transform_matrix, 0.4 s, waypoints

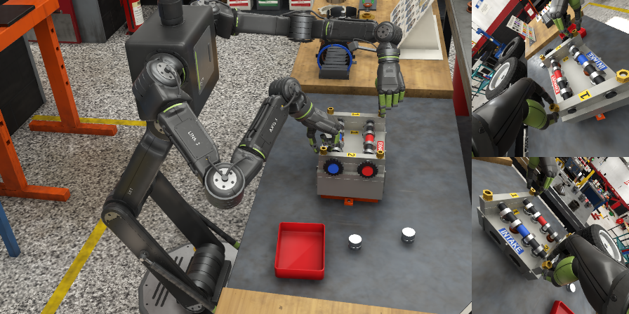R 448 -108 167, -1 0 -100, 95 31 0, 9, tips 15 30 124, 15 63 125, 6 43 73, -10 40 66, -22 39 59. L 600 110 168, 0 0 -100, -12 99 0, 9, tips 15 -30 124, 15 -64 126, 6 -43 74, -10 -40 66, -21 -38 59. Base. Camera 559 -1371 1026, -23 79 -57, 97 22 -7
right matrix: -0.314 0.949 -0.005 0.448 0.949 0.314 0.001 -0.108 0.003 -0.004 -1.000 0.167; gripper: 0.009; thumb: 0.015 0.030 0.124; index: 0.015 0.063 0.125; middle: 0.006 0.043 0.073; ring: -0.010 0.040 0.066; little: -0.022 0.039 0.059
left matrix: -0.992 -0.123 0.000 0.600 -0.123 0.992 -0.005 0.110 0.000 -0.005 -1.000 0.168; gripper: 0.009; thumb: 0.015 -0.030 0.124; index: 0.015 -0.064 0.126; middle: 0.006 -0.043 0.074; ring: -0.010 -0.040 0.066; little: -0.021 -0.038 0.059
base: 0.000 0.000 0.000

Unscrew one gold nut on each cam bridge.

right matrix: -0.060 0.998 -0.005 0.448 0.998 0.060 -0.009 -0.108 -0.009 -0.005 -1.000 0.167; gripper: 0.000; thumb: 0.021 0.073 0.101; index: 0.024 0.023 0.101; middle: 0.006 0.043 0.071; ring: -0.010 0.041 0.063; little: -0.021 0.039 0.058
left matrix: -0.991 0.133 0.003 0.600 0.133 0.991 -0.003 0.108 -0.003 -0.003 -1.000 0.166; gripper: 0.000; thumb: 0.018 -0.057 0.114; index: 0.020 -0.035 0.113; middle: 0.006 -0.044 0.071; ring: -0.010 -0.040 0.063; little: -0.021 -0.039 0.057
